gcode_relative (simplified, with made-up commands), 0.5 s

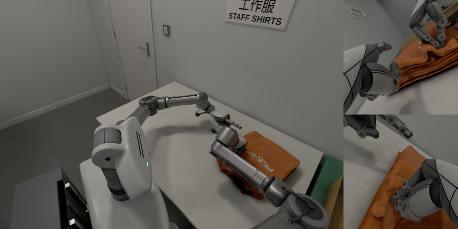R 633 67 61, 5 0 -100, 100 0 5, 0, tips 18 48 132, 26 53 135, 6 44 131, -11 51 131. L 718 203 61, 16 -52 -84, -26 80 -54, 0, tips 27 -86 102, 29 -155 104, 6 -43 72, -11 -40 63. Base. Camera 52 -257 792, 40 67 -63, 85 -53 -2

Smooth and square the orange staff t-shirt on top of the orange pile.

T1 G91 G1 X-9.7 Y-0.2 Z-0.2
